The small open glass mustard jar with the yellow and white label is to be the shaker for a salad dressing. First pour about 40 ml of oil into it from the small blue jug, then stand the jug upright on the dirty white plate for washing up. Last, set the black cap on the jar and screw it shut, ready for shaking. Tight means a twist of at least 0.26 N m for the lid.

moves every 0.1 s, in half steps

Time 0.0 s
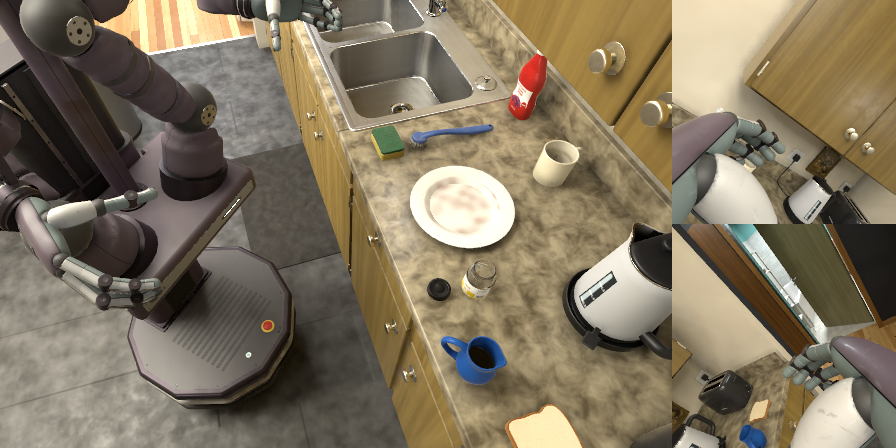C555 R441614331593531522519511402114t515476637i521609641m504609641r487610636l472611618e317606405 L486621454549516414413515453114t515524637i521391641m504391641r487390636l472389618e394592417

Lt500499500i500501500m500501500r500501500l500501500
L508502496500502500500t500496502i500505500m500505500r500505500l500504502
L516504490499506502500t500492502l500508502
L534508480501512504500i500505500m500505500r500505500
L553512467500518506500i500505500m500505500r500505500e524474542
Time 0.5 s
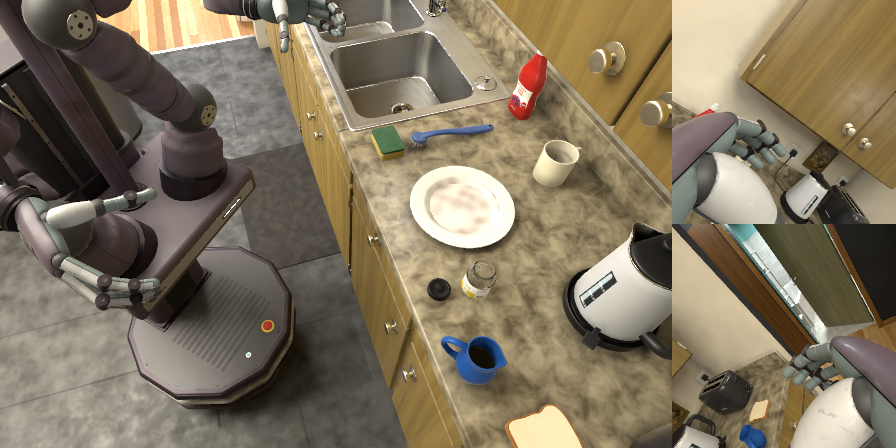C555 R441615331593531522519511402114t515476637i521609641m504609641r487610636l472611618e316606406 L489622452546517413411514456108t515518639i521396641m504396640r488395636l472397621e394591419

L575520453500526506500i500501500m500501500r500505500e539466561
L593526440501532509500t500492503i500505501m500502500e557458582
L609530431501538511500t500499500i500502500m500502500e575456603
L618532423500542513500t500494502i500506500m500504500e592460617
L623534421500542513500t500485503i500510500m500506500e605470628
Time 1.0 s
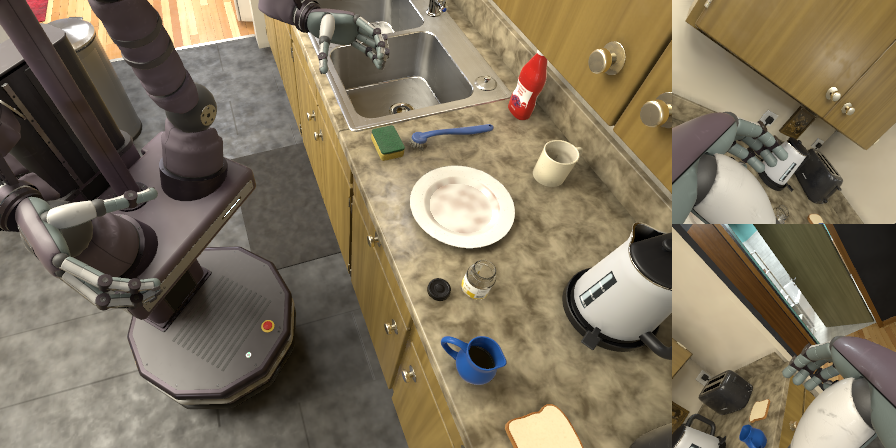C555 R441615331593531522519511402114t515476637i521609641m504609641r487610636l472611618e316606406 L510628437517520403402506484094t515511641i521403641m504401640r488400636l472397620e408582438

L624534419500542513500t500504499i500499500m500501500e614484641
L617532421501540511500m500499500e615500648
L607530426501536511500t500512496
L597528431503530509500
L590528425504524508500
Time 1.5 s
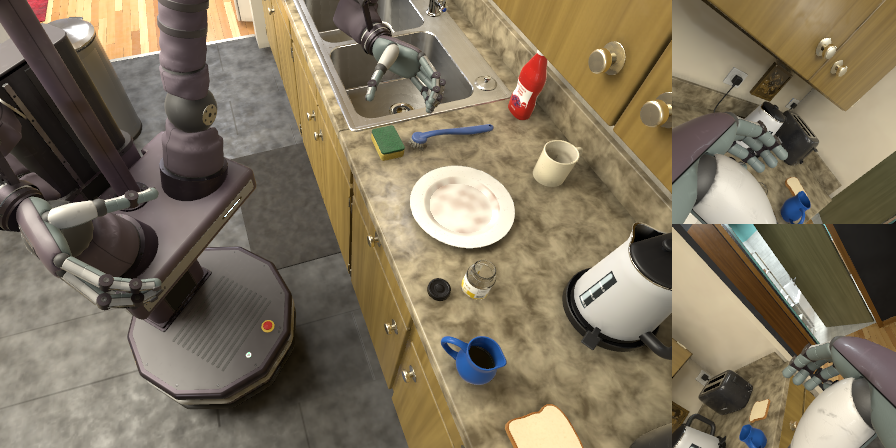C555 R441615331592531522519511402114t515476637i521609641m504609641r487610636l472611618e316606406 L532636420486520403401497514100t515515640i521401641m504401640r488400636l472397620e433583472

L587532415506514506500
L575538401511500506500
L558544389514484502500
L536548377519466500500e539520504
L519552373522454497500e529508489
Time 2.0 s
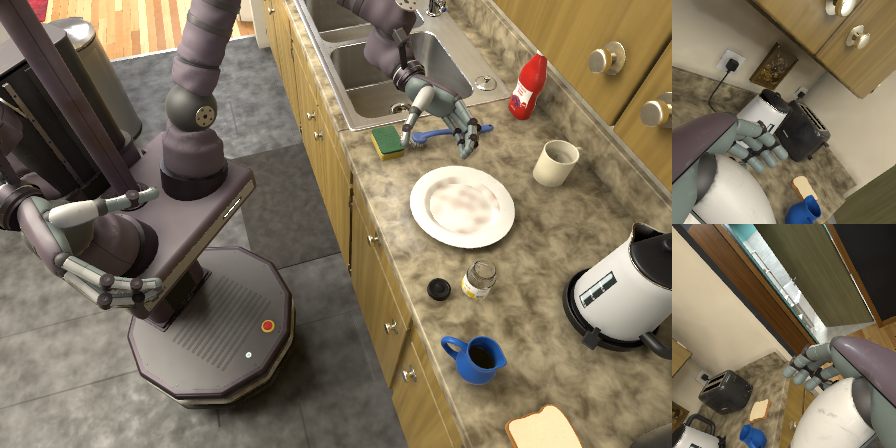C555 R441615332592531522519511402114t515476637i521609641m504609641r487610636l472611618e316606406 L547645397491528404400493507100t515516639i521401641m504401640r488400636l472397620e451595491

L506554373525448496500e537512485
L500556378527446496500e558522477
L500554378524444497500e586538463
L502554380524444497500e611550440
L501556376524446497500e624562404
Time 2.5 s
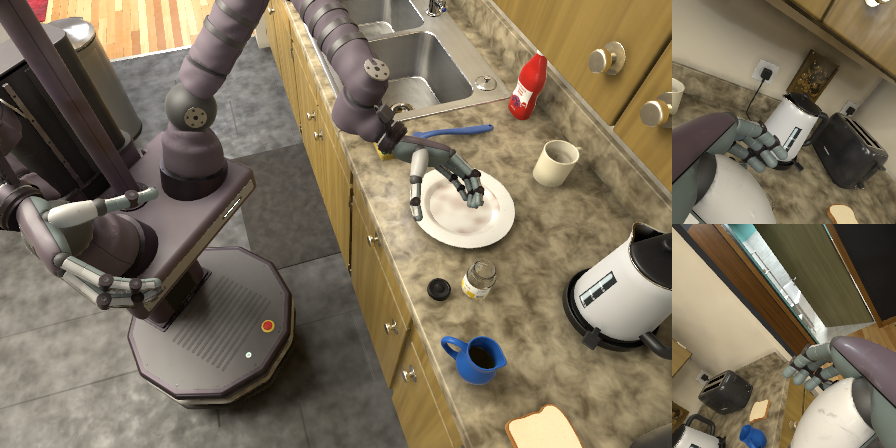C555 R441615332593531522519511402114t515476637i521609641m504609641r487610636l472611618e317606406 L550658371529543415406497467100t515516639i521401641m504401640r488400636l472397620e466602485

L500556372525446496500e624570366
L500558367527444496500e612576326
L501558363527442496500e588582291
L502560361527442496500e557588270
L501560363525444496500e517588259
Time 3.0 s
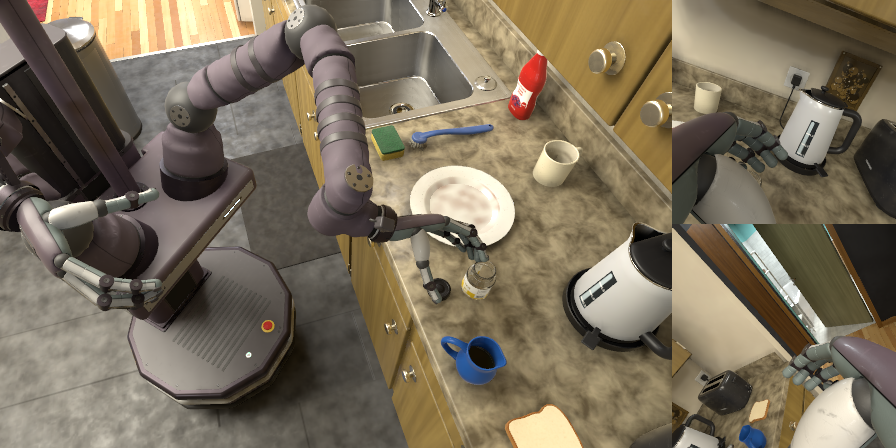C555 R441615331593531522519511402114t515476637i521609641m504609641r487610636l472611618e317606406 L553670346557555439424507435100t515516639i521401641m504401640r488400636l472397620e488619449

L499556375523448495500
L499546394521456494500
L499534420516464495500
L499522445511476497500
R499498504 L498514468505484497500
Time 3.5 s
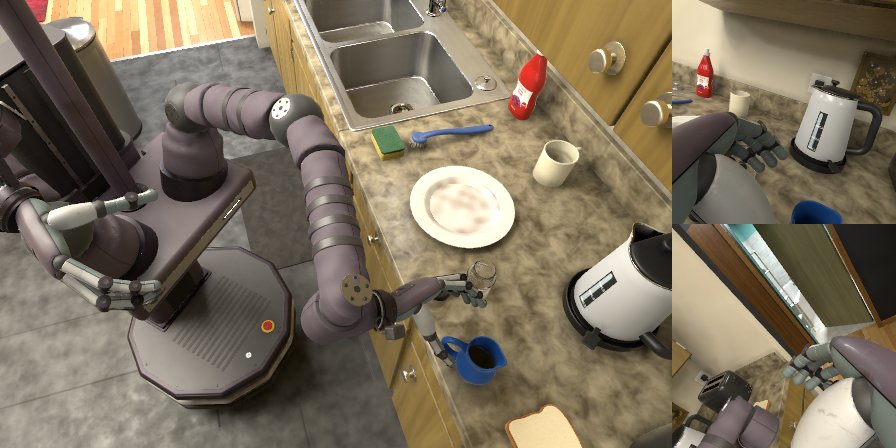C555 R441615331593531522519511402114t515476637i521609641m504609641r487610636l472611618e317606406 L554680324573561470449520416100t515516639i521401641m504401640r488400636l472397620e482636408

hold
L499500497501498498500
hold
hold
L499498502
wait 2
L499496504
hold
